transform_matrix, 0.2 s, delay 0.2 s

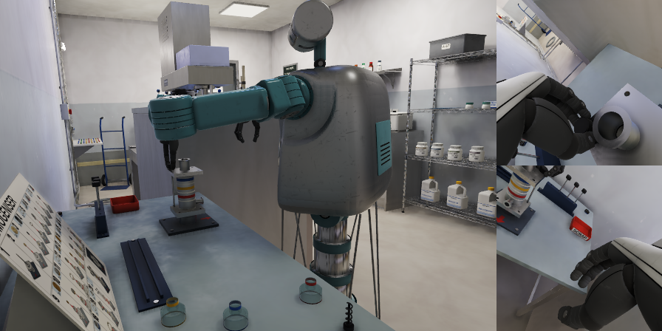R 421 -129 258, 0 0 -100, 70 71 0, 38, tips 14 20 124, 24 73 125, 7 73 125. L 467 268 207, -1 1 -100, -84 54 1, 17, tips 16 -32 123, 24 -63 125, 6 -64 125. Base. Camera -372 1018 393, 56 -81 -18, -82 -57 -3
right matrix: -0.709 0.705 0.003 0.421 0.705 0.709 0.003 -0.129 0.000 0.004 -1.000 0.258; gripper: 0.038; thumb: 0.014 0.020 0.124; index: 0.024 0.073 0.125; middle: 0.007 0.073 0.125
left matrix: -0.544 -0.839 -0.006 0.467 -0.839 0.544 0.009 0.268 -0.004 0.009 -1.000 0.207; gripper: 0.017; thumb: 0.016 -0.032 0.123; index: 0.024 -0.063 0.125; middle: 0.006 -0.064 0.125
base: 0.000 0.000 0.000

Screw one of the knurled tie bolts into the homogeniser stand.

right matrix: -0.709 0.705 0.003 0.421 0.705 0.709 0.003 -0.128 0.000 0.004 -1.000 0.258; thumb: 0.015 0.020 0.124
left matrix: -0.990 -0.142 0.002 0.468 -0.142 0.990 0.002 0.268 -0.002 0.002 -1.000 0.208; gripper: 0.001; thumb: 0.017 -0.051 0.117; index: 0.022 -0.052 0.122; middle: 0.005 -0.055 0.121
